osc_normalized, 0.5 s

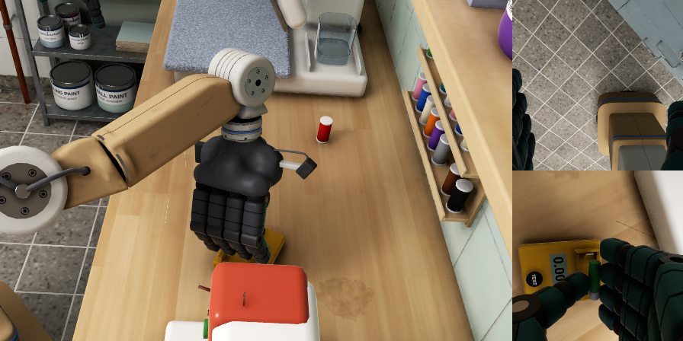R 443 -580 73, -19 -29 -94, -91 -30 28, 9, tips 0 -22 180, 43 13 183, 14 13 183, -14 13 183, -43 13 183. L 654 241 59, 0 0 -100, 0 -100 0, 156, tips 0 97 180, 43 -93 183, 14 -93 183, -14 -93 183, -43 -93 183. Camera 26 -959 782, 54 47 -70, 71 -70 8

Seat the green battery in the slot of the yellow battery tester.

[0.001, -0.001, -0.074, 0.000, 0.000, 0.000, 1.00, 0.000, 0.000, 0.000, 0.000, 0.000, 0.000, 0.000, 0.000, 0.000, 0.000, 0.000, 0.000, 0.000, 0.000, 0.000, 0.000, -0.001, 0.000, 0.000, 0.000, 0.000, -1.00, 0.000, 0.000, 0.000, 0.000, 0.000, 0.000, 0.000, 0.000, 0.000, 0.000, 0.000, 0.000, 0.000, 0.000, 0.000]
